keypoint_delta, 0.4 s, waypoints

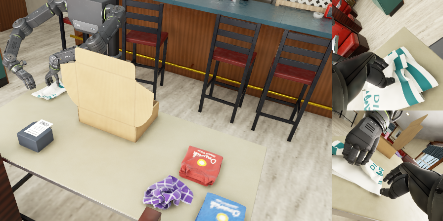R -732 979 1536, 31 94 -14, 77 -34 -54, 21, tips 13 22 105, 18 55 108, 3 56 106, -11 57 103, -25 58 93. L -619 1003 1616, 26 96 -11, 91 -28 -29, 18, tips 12 -24 105, 17 -53 106, 3 -55 106, -12 -55 103, -25 -56 93. Base. Camera 1031, 5 58 82, 100 -9 0

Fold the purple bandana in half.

R500500500489505508512495492t500494499i499509498m501508499r501507499l502507499 L500500500517495495483505505t500509500i500489500m500490499r501491499l502491499 B500500500
